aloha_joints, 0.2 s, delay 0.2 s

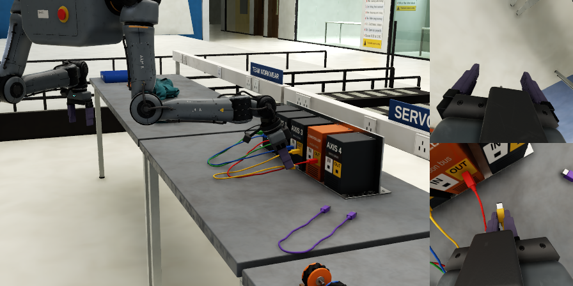R joints -9 3 49 98 -17 -69 23, 314 -611 84, 25 -34 -91, -80 -60 0, 15. L joints -30 -1 6 129 16 -99 -22, 251 301 122, 0 0 -100, 0 -100 0, 94. Torso joints 624. Base. Camera -1152 -1352 587, 79 56 -26, 57 -82 0
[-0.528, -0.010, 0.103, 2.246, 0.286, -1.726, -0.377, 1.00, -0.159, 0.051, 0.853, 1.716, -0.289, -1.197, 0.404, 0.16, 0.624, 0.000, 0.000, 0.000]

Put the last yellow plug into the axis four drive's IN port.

[-0.527, -0.010, 0.104, 2.246, 0.286, -1.726, -0.377, 1.00, 0.013, 0.172, 1.067, 1.483, -0.589, -1.159, 0.230, 0.00, 0.624, 0.000, 0.000, 0.000]
